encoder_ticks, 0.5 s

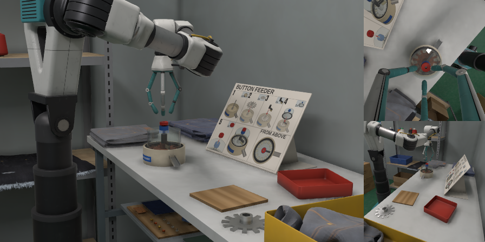R joints 70 1 -68 77 -116 105 74, 489 154 186, 0 0 -100, -99 11 0, 44, tips 0 -29 199, 25 14 200, -25 14 200. Torso joints 433. Base. Camera -539 -1318 467, 59 79 -17, 80 -60 0
2849,2063,1274,2920,731,3240,2891,44,0,-29,199,25,14,200,-25,14,200,433,0,0,2048

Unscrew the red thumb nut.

2855,2084,1201,2913,769,3172,2898,33,0,-24,199,20,11,200,-20,11,200,432,0,0,2048
